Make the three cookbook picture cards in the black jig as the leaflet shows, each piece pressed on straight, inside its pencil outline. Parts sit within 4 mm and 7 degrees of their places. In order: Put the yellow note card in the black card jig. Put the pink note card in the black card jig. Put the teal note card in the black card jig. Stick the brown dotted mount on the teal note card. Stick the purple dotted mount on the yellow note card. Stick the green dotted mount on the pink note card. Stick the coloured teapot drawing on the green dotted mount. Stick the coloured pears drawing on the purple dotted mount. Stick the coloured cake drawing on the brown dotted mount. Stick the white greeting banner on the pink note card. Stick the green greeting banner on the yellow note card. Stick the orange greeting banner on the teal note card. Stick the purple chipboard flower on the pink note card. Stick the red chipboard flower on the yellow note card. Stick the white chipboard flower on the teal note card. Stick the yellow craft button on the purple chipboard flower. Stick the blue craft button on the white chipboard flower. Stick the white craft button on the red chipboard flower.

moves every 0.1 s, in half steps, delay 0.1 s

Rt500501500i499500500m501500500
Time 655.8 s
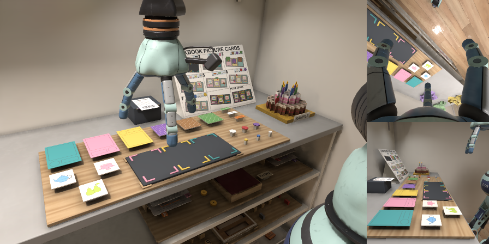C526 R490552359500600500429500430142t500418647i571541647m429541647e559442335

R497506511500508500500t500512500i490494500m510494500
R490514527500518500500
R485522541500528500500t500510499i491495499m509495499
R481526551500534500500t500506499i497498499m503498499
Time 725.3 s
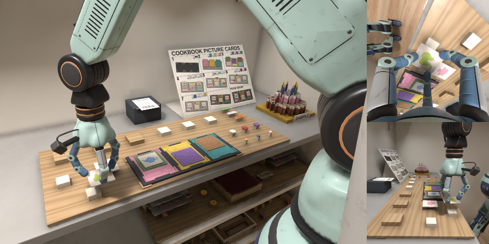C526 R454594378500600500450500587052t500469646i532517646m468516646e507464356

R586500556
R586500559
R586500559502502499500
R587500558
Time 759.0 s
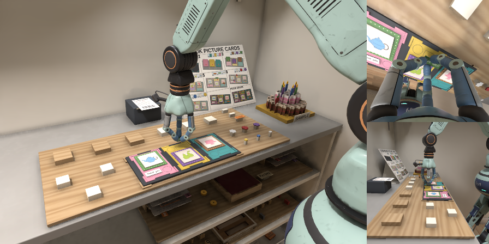C526 R498601426500600500587500549010t500489645i513506646m488505646e535471386

hold
hold
hold
R500510500
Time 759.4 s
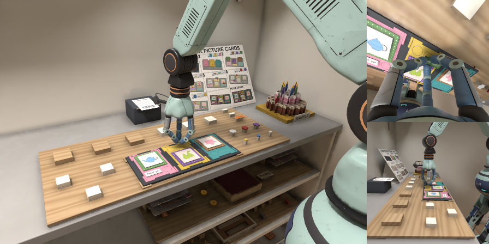C526 R498602426500600500587500549010t500489645i513506646m488505646e534471386

R500520500500502500500
R500522500
R500518500
R500514500
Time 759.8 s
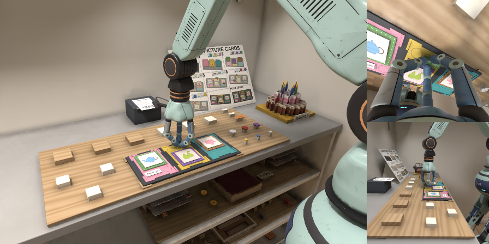C526 R498605426500600500588500548010t500489645i513506646m488505646e533473387

R500512500
R500508500
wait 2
R500502500m505499498
R500500500t500497501i498500499m502501499
R500500500t500494501i501503500m498504500
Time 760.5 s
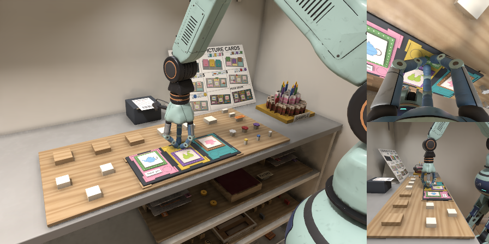C526 R498607426500600500588500548010t500489645i513506646m488505646e533474388

Rt500493502i503503501m496504501
Rt500494502i503503501m496504501
Rt500498501
R500498500i501501500
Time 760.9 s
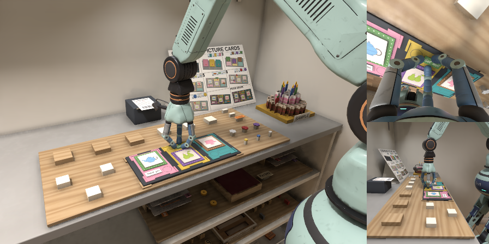C526 R498607426500600500588500548019t500482646i516509646m485508646e533474388

R500494500t500499500
R500484500
R500470500
R504454502
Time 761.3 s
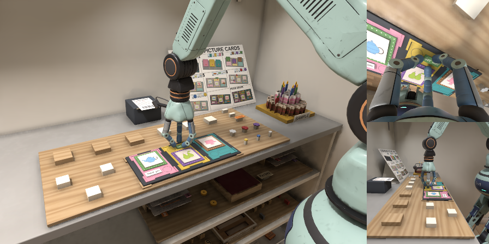C526 R498604426500600500588500548021t500481647i516509646m484509647e533473387

R519440517
R538434533
R558454552
R572476567
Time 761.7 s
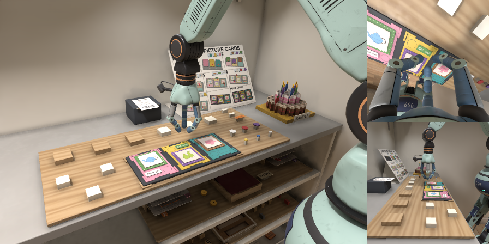C526 R504591431500600500588500548021t500481647i516509646m484509647e540466384

R578494573
R579498572
R578500570
R578500570
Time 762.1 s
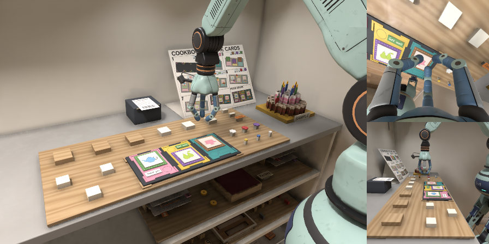C526 R522590449499600500588501548021t500481647i516509646m484509647e549467392

R579502572
R579502572501498497500
R579500572
R579500572
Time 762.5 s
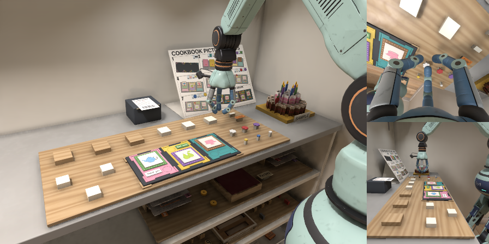C526 R537590463500600500587500549021t500481647i516509646m484509647e555470398

R579502572
R575506568
R563516556
R544524539
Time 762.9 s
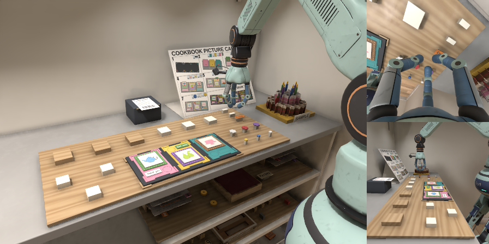C526 R554591478500600500587500549021t500481647i516509646m484509647e563477407

R521526520
R507524508
R500516500
R499510498
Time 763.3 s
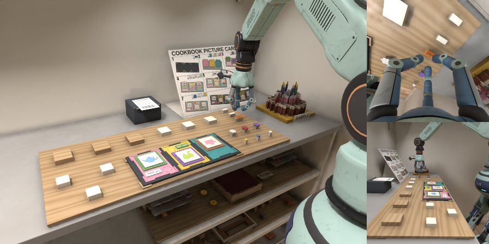C526 R558596482501600500587500549021t500481647i516509646m484509647e565483412

hold
hold
hold
R500514500500498500500t500497500i503502500m497502500
R498528501
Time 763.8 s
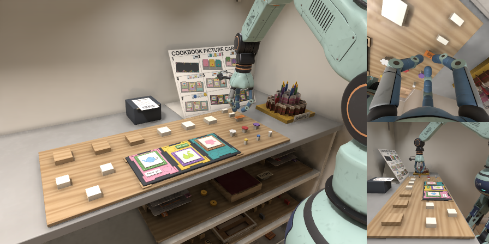C526 R558597482501600500587499549022t500481647i516509646m484510647e565484412

R498530501m498501500
R500526500
R500522500
R500518500
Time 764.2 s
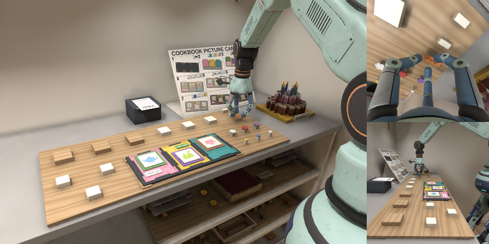C526 R558603482501600500587499550028t500478647i519511646m481511647e565486414

hold
hold
hold
Rt500511500i490494500m509495500
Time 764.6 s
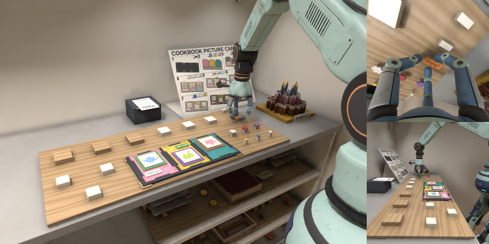C526 R558605482501600500587499550028t500478647i519511646m481511647e565488415

Rt500503499i497498499m504497498
Rt500503500i497498500m504498500
Rt500505500i496498500m504497500
Rt500504501i497498501m503498501
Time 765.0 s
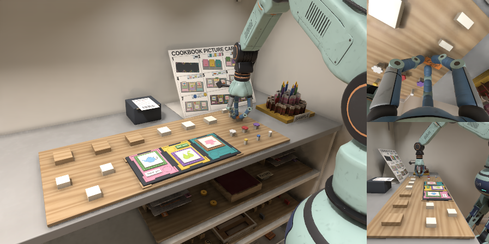C526 R558605482501600500587499550017t500483646i515508646m486508646e565488415

Rt500504500i496497500m499500500
R500502500t500502499i496498498m504498498
Rt500503497i495497496m506497496
Rt500504498i494497497m508496497
Ri493497497
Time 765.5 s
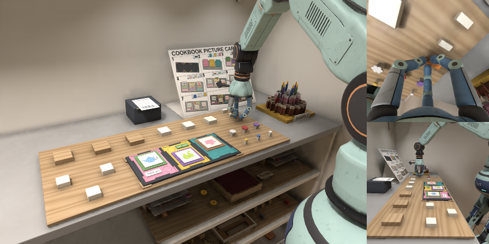C526 R558605482501600500587499550009t500490645i513506646m487506647e565488415

Rt500502500m508496497
Rt500502499m509496496
Ri492497496
R498500501
R498496501
R499482498
R497462495t500501500i493498497m507497497
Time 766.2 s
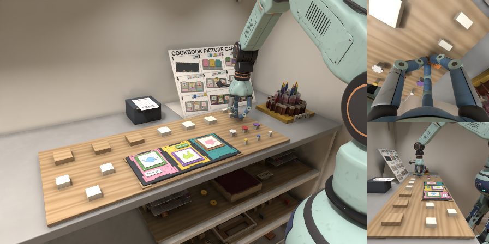C526 R558604482501600500587499550008t500491645i513506647m488505647e565488415

R488456472i494498498
R473460439
R463472413m506498497
R457486400498500501500m507498497
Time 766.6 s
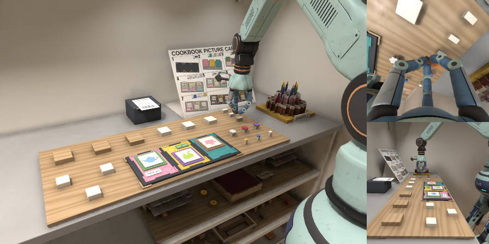C526 R553595471501600501587499550008t500490646i513505647m488505647e562475405

R456496398m506498497
R456500398i493499497m507498497
R456500398
R455500396i494499497m506498497
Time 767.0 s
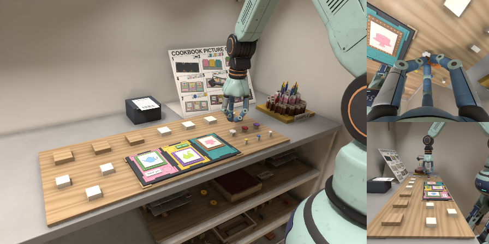C526 R545595451500600500587500550008t500490646i513505647m488505647e559467397

R456500398
R457502400
R461510409
R469520428i493498497m507498497
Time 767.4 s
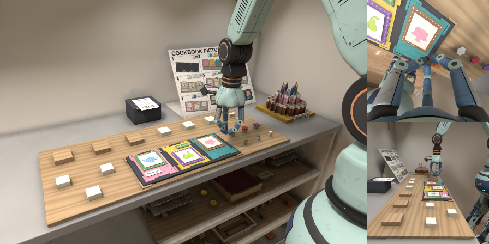C526 R536595429500600500587500550008t500490646i513505647m488505647e554460386

R481526456t500502499
R492526482
R498520497t500501499i494499497m506499497
R500514500
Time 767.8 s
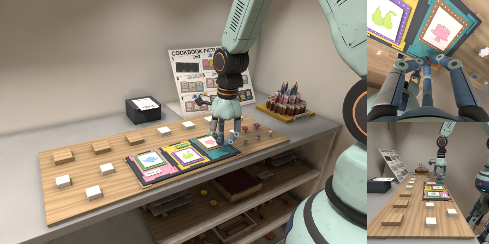C526 R533600421500600500587500550008t500490646i513505647m488505647e550460384

hold
R500502500i494499498
hold
hold
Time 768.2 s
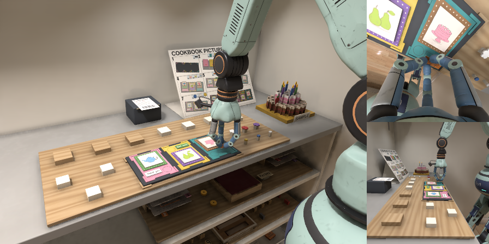C526 R533602420500600500587500550008t500490645i513505647m488505647e550461385

hold
R503510501
R503518501500498500500
R501520502
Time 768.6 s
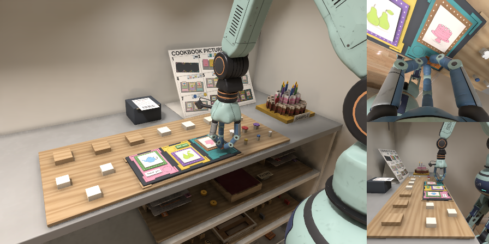C526 R533604421500600500586500550008t500490645i513505647m488505647e549463387

R500518500
R500516500
R500512500
R500508500
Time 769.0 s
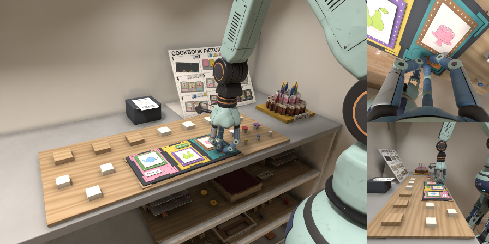C526 R533607421500600500586500550008t500490645i513505647m488505647e548465388

Ri493499497m507498497
R500506500500498500500t500502499i493498497m508498497
Rt500503499i492498497
R500506500500500500500
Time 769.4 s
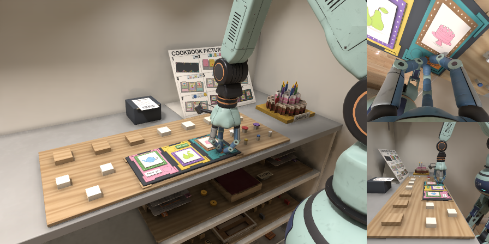C526 R533607421500600500586500551008t500490645i513505646m488505646e548465389

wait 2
R500504500t500500499i495499498m506499498
R500500500t500495500i500502499m500502499
Rt500492501i503504500m497504500
R500500500t500492502m496505500
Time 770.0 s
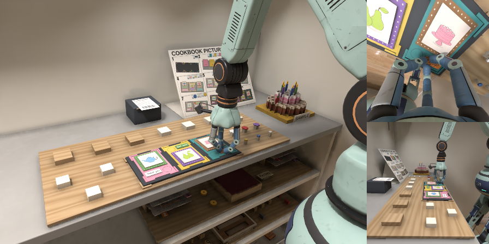C526 R533607421500600500586500551011t500487645i513506646m487505646e548465388

Rt500496501i503503501
hold
hold
R500498500
R500494500
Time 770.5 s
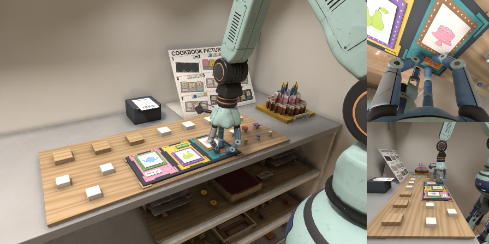C526 R533607421500600500586500551021t500482646i516509647m484510646e548464388

R500486500
R500476500
R500466500
R500462500
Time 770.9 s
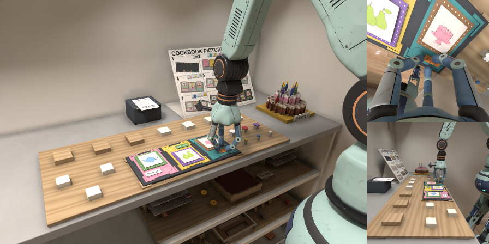C526 R533603421500600500586500551021t500482646i516509647m484510646e549462386

R500466500
R500480500
hold
hold
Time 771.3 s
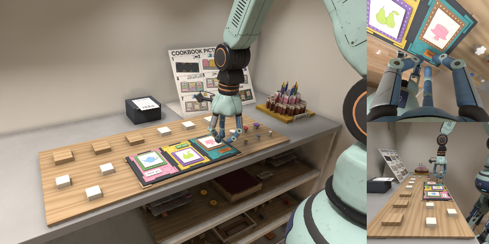C526 R533596421500600500586500551021t500482646i516509647m484510646e552458382

hold
Rt500496501i503502501m498501501
Rt500481505i516509505m485509505
Rt500464506i535520505m465520506
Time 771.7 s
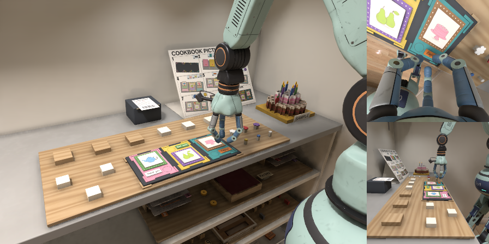C526 R533597421500600500586500551025t500479647i518510648m482510647e552458382

Rt500448500i544525500m457525500
Rt500457495i539522494m461522494
Ri524514494m476514494
Rt500490496
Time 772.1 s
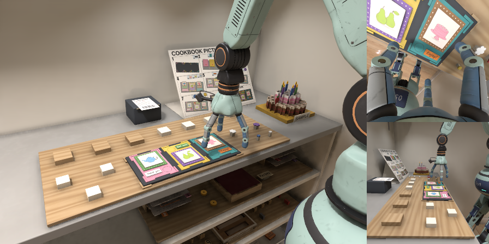C526 R533597421500600500586500551133t500424649i564537649m436537649e552458382

Rt500496499
hold
hold
R513498513t500505500i496497500m504497500
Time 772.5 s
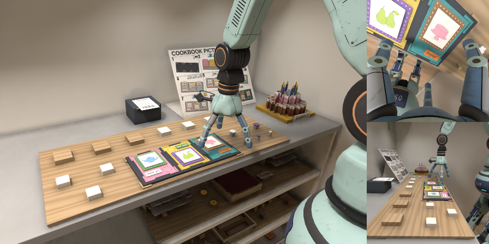C526 R533597421500600500586500551142t500417647i571541647m429541647e552458382

R524494525500498500500t500513500i489494500m511494500
R530494531500486500500
R528498532500472500500t500509499i491495499m509495499
R528500532500466500500t500506499i491495499m509495499
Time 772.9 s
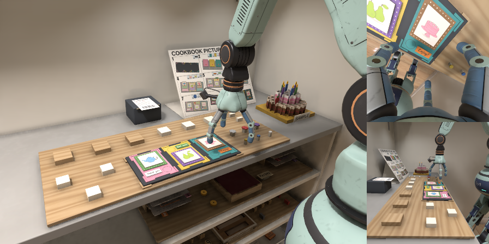C526 R539596427500600500580500560121t500431647i559534647m441535647e555459384

R531500533500464500500t500505500i491494500m509494500
R531500533500464500500t500506500i490494500m510494500
R530500531500464500500t500507500i489494500m511494500
R530500531502466499500t500508500i490494500m510494500
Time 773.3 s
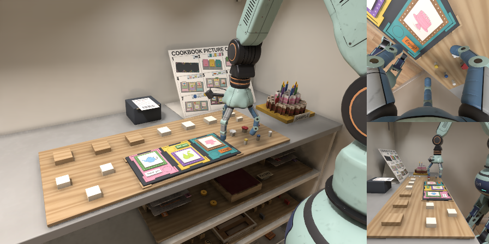C526 R544596433500600499564501577101t500437646i549528647m451528647e557460387

R531500533502464499500t500508500i490494498m510494498
R529500534500464500500t500508500i490494494m510494494
R528500532500466500500t500509500i490494490m510494490
R531500533500466500500t500509500i489494488m511493488
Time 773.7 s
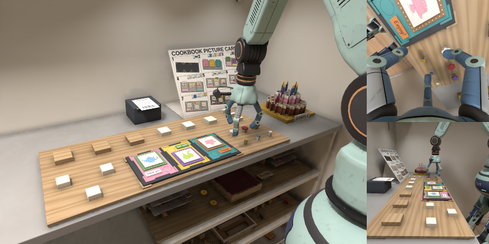C526 R551596441500600500541500591073t500448646i535520643m465520642e560462391

R530500531500464500500t500512494i490494492m510494492
R531502533502464499500t500512490i492495496m508495496
R531502533502464499500t500512488i497499499m503498499
R531500533500464500500t500511492i497499500m503499500
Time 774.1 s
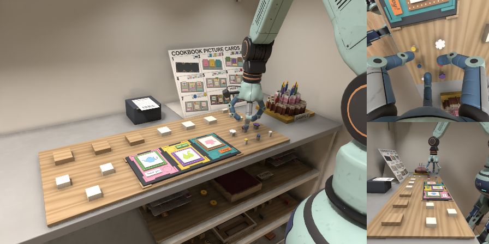C526 R557596448500600500515500599045t500463639i524513633m476513633e563464394

R528500532500466500500t500509496i498499500
R528500532499464498500t500504500m501500499
R530500531502464499500t500498502i494496497m506496497
R531502533502464499500t500495501i500499500m500499500
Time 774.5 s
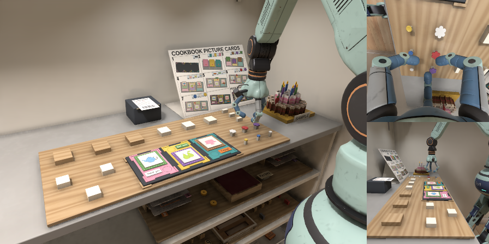C526 R564596455500600500487500599035t500473634i522513633m478513632e566467398

R531502533500466500500t500504498i499500500m500500501
R530504531500466500500t500505498i502502501m498502501
R528506532500466500500
R527514530502472499500
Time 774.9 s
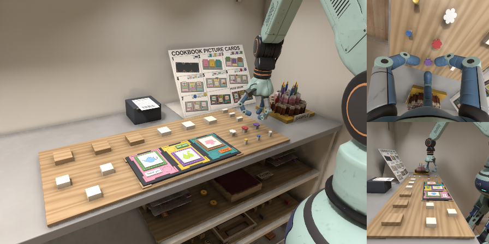C526 R570596462500600500462500592033t500474633i520512632m479512632e570470402

R523522524502482499500
R513524513500492500500i501500500
R503522505
R500516500
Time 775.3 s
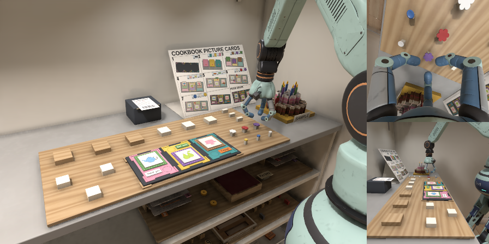C526 R574601466500600500451500587034t500475633i521513632m479513632e572475407

R500510500
hold
hold
hold
R498512501500498500500t500502499i498499499m502499499
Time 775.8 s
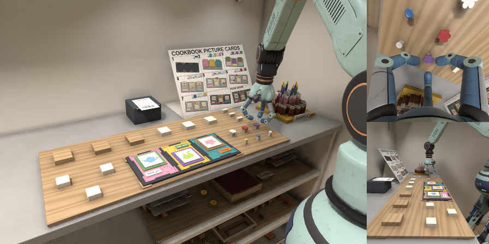C526 R574603466500600500451500587034t500475633i522513632m479513632e572476408

R497524502t500504499i495497498m505497498
R498528501500498500500t500501500i498499500m501499500
R500522500i501500501m499500501
R500512500i502501501
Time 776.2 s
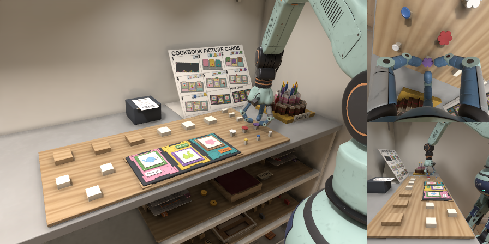C526 R574607467500600500450500587027t500478632i519511631m481511631e572478410

hold
hold
hold
Rt500505500i496498500m504498500
hold
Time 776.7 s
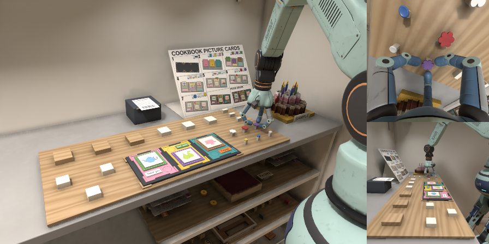C526 R574608467500600500450500587030t500477632i520512632m480512632e572479410

Rt500505500i496498500m504498500
Rt500504500i496498500m504498500
Ri496498500m504498500
Rt500499499i499500499m501499499
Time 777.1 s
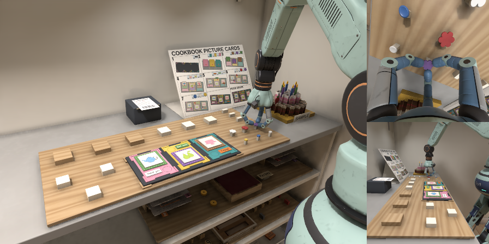C526 R574608467500600500450500587019t500483633i515509632m484509633e572479410

Rt500501498i498499498m503498497
Ri497498498m504497497
Rt500503499i496498498m505497497
Rt500502500i497498499m504498499
Rm504498498
Rt500502499
Ri497498498m505497497
R500500500t500503498i496497497
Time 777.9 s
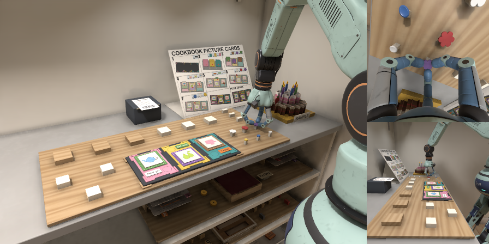C526 R574608467500600500450500587018t500483632i514508632m485509632e572479410

R500496500
R499482498i497498498
R496464498t500502499m504498498
R479458484
R453460463
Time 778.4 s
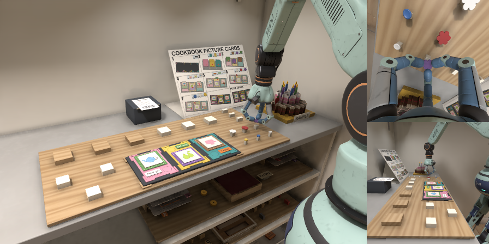C526 R573603466500600500450500587018t500483632i514508632m485509632e572477408

R431470446
R421486437
R418496435
R418500435
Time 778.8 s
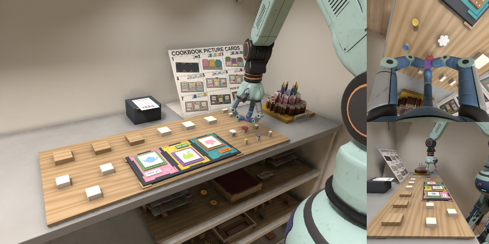C526 R558598454500600500450500587018t500483632i514508632m485509633e565469400

R419500434m504497497
R418500432m504498498
R418500435
R418500435498502501500
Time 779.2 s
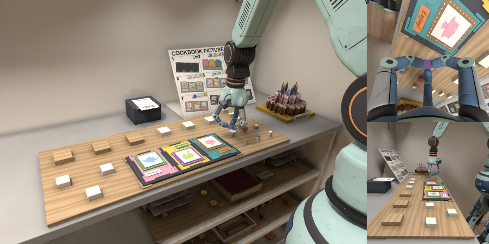C526 R540598439500600500450500587018t500483632i514508632m485509633e556464392

R418500435t500503498m505497497
R419500434t500502498i497499498m504498497
R419500434t500503498i496498498
R418500435m505497497
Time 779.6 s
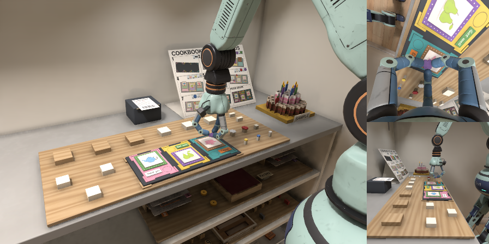C526 R522598424500600500451500587018t500483632i514508632m485509632e548462385

R418500435i495498497
R418500435
R418500435
R419502437
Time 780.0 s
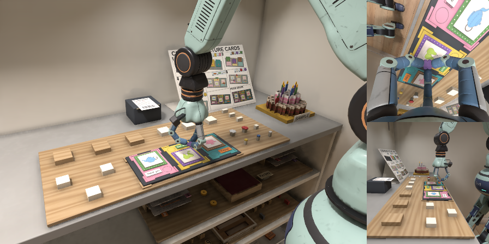C526 R505598409500600500451500587018t500483632i514508632m485509632e539462378

R426510441i496498498
R443522455
R466526474i495498497
R486526488i496499497
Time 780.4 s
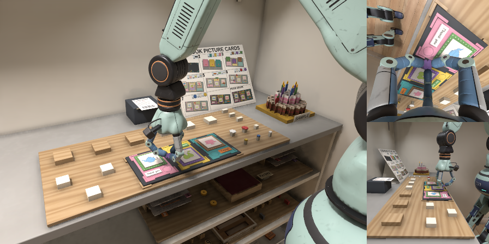C526 R491601398500600500451500587018t500483632i514508632m485509633e531465373

R498520497t500502499i497499498m504498498
R500512500
R501506502
hold
